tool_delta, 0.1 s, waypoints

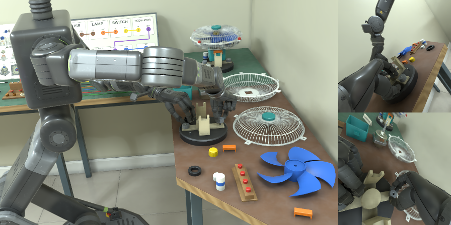R 137 630 1119, -1 100 0, 55 1 83, 17, tips 15 30 124, 24 60 125, 6 62 125, -10 43 56, -22 42 51. L 15 641 1136, 45 83 -34, -66 56 50, 26, tips 14 -28 124, 24 -69 125, 6 -69 126, -10 -40 66, -21 -39 60. Camera 688, -3 47 88, 100 7 0

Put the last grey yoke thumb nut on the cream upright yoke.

R498501510499500501486t502516496i499492497m500493497r500500500l500500500 L501504508499500500518t505518502i500501500m500501500r500499498l500500500
